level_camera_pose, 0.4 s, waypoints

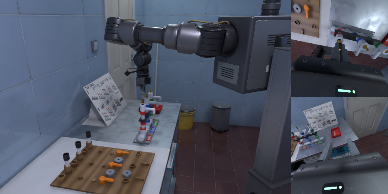R 472 388 1533, -86 35 37, 39 0 92, 48. L -18 418 1207, 0 100 0, 23 0 97, 6. Camera 682, 0 33 94, 100 1 0
R618597633414535537539500592048 L496604552500600500523500597006

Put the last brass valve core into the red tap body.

L495605552500600500523500597000
